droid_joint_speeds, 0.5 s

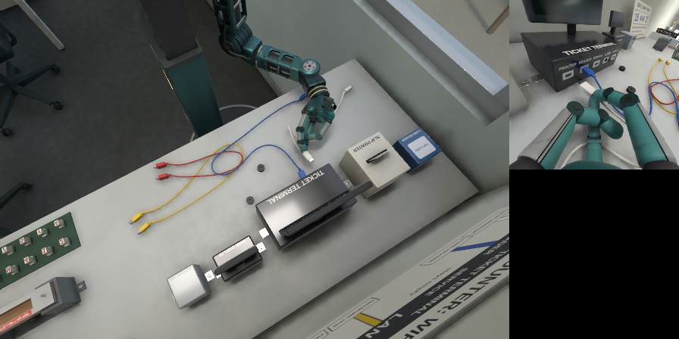R joints 59 -6 98 96 44 19, 80 -419 52, -74 -60 -30, -53 80 -29, 13, tips 0 29 104, 7 4 150, -7 4 153. Torso joints 635. Base. Camera -203 -677 798, 15 34 -93, 87 -50 -5

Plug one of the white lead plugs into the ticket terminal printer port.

[0.04, 0.17, -0.28, -0.12, 0.03, 0.04, 0.90, 0.000, 0.000, 0.000, 0.000, 0.000, 0.000, 0.000, 0.000, 0.000, 0.000, 0.000, 0.000, 0.000]
